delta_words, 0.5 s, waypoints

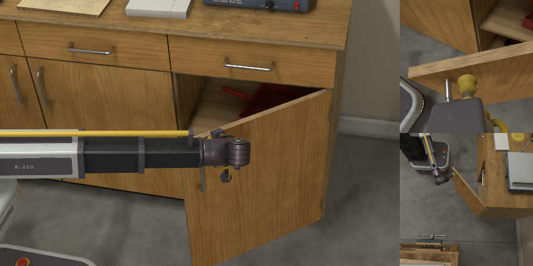R -49 1285 1398, -38 47 80, 90 0 43, 40. Camera 2012, -4 67 74, 100 6 0

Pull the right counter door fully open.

R left 11 up 28 away 23 tipnear 20 tipright 10
